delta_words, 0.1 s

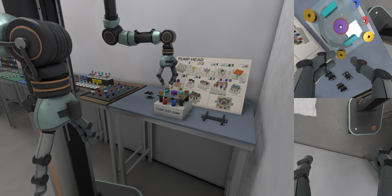R -172 237 270, 0 100 0, 23 0 97, 126, tips 0 -75 146, 12 74 147, -12 74 147. L 108 225 839, 0 100 0, -94 0 -34, 30, tips 0 24 145, 12 -23 147, -12 -24 146. Base. Camera 374, -1 35 94, 100 2 0

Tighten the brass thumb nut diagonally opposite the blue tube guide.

R right 0 L left 25 up 25 near 15 tipaway 0 open 20t500510500i500490500m500490500
